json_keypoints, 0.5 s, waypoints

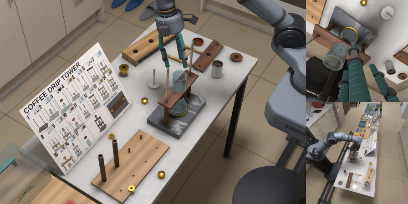R 531 119 227, -30 8 -95, 92 -25 -31, 66. Base. Camera -74 1192 1369, 37 -55 -74, -83 -56 0
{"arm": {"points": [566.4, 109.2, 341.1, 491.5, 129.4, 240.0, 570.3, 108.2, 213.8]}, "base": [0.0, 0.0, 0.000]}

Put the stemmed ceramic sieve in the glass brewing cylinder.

{"arm": {"points": [631.5, 87.1, 285.7, 598.5, 96.8, 167.6, 650.8, 82.8, 164.3]}, "base": [0.0, 0.2, 0.000]}
